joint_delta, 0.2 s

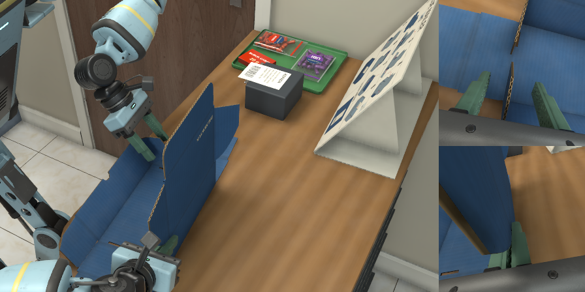R joints 82 34 -63 60 -46 68 -86, 605 -142 66, 1 93 -36, 100 -1 0, 3. L joints 119 27 -111 126 -132 80 -73, 468 85 70, 60 0 -80, -1 -100 0, 57. Torso joints 451. Base. Camera 933 -725 923, -27 68 -68, 93 36 0

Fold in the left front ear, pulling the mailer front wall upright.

R497499499498498500496497 L469490483434470459476500 B500500500
